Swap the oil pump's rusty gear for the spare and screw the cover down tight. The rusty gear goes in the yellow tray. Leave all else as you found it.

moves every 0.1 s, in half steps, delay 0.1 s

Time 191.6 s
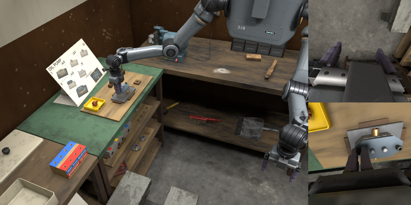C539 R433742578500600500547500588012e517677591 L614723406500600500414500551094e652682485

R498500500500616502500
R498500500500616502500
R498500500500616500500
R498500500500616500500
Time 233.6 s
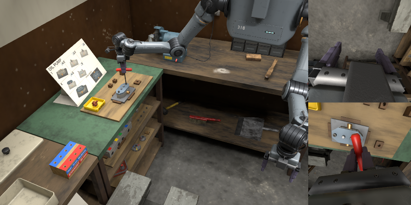C539 R443718600501600500499500600018e526682604 L614723406500600500414500551094e652682485

R500484498500492502500
R499480498500490502500
R496480493500480500500
R492488484500456500500
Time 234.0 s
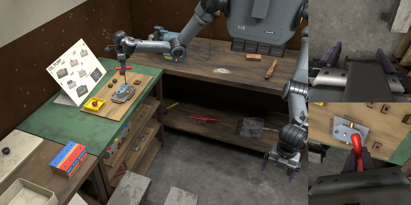C539 R443715599500600500488500599018e526682604 L614723406500600500414500551094e652682485

R488494472500430500500
R486500466500414500500
R484500463500406500500
R483500463498404500500
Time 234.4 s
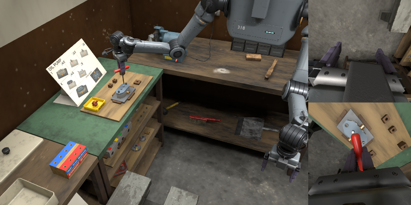C539 R440714593500600500437500578018e525682600 L614723406500600500414500551094e652682485

R483500463498404500500
R483500463500402500500
R484500463500402500500
R484498465500406502500
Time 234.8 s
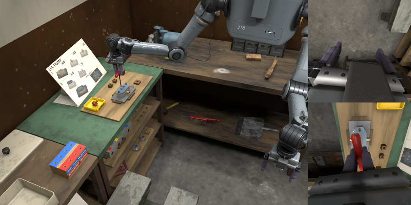C539 R436714585500600500401500513018e523682592 L614723406500600500414500551094e652682485

R485498467500414502500
R490500475500436500500
R493500486500460500500
R496500493498480500500
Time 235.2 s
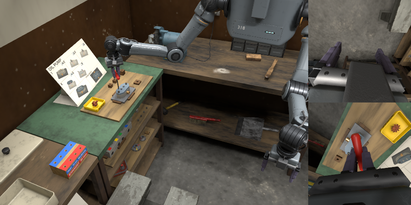C539 R434714578500600500409500458018e522681586 L614723406500600500414500551094e652682485

hold
R500500500500500500500
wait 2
R501508502
R501516502500502500500
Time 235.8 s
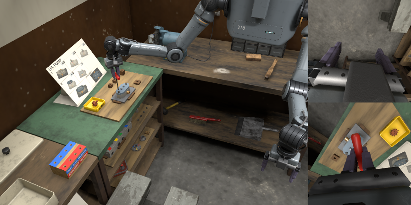C539 R433714578500600500412500453018e521680585 L614723406500600500414500551094e652682485

R501516502
R500510500
R500506500
R500506500
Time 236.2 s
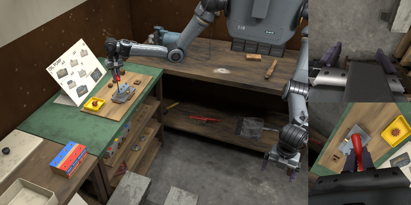C539 R434717578500600500411500453018e522681585 L614723406500600500414500551094e652682485

hold
hold
hold
R500502500502502499500
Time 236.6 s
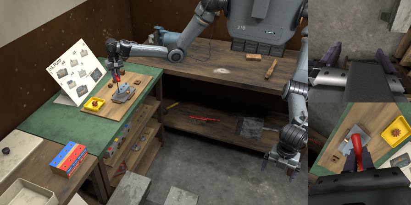C539 R434718578500600499411499453018e522681585 L614723406500600500414500551094e652682485

R500504500502510499500
R500504502500532500500
R501502502500554500500
R500500500502564500500
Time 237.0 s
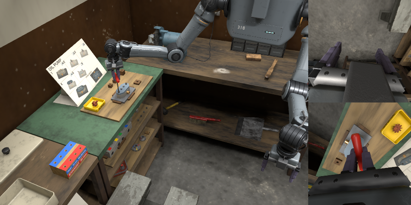C539 R433718578500600499405500470018e522681586 L614723406500600500414500551094e652682485

R500500500502566499500
R500500502502566500500
R500500502502566500500
R500500502502566500500
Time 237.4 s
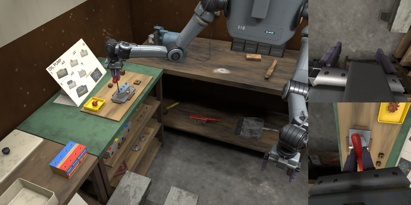C539 R433718578500600500402500520018e521680587 L614723406500600500414500551094e652682485

R500500502502566500500
R500500502502568500500e500500502
R500500502500568500500
R500500502500568500500
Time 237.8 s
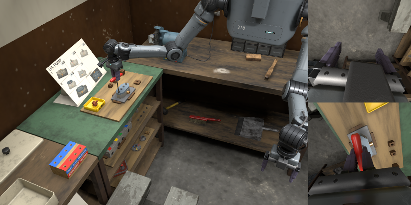C539 R433718578500600500424500565018e520679588 L614723406500600500414500551094e652682485

R500500502500566500500
R500500502502552500500
R500500502502536500500
R500500502500530500500
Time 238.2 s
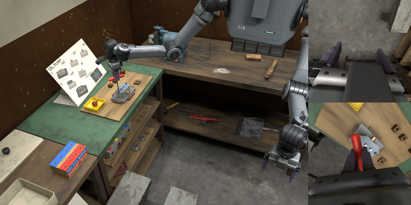C539 R433718578500600500455500589018e519678589 L614723406500600500414500551094e652682485

R500500502500528500500
R500500502500528500500
R500500502500528500500
R500500502500528500500
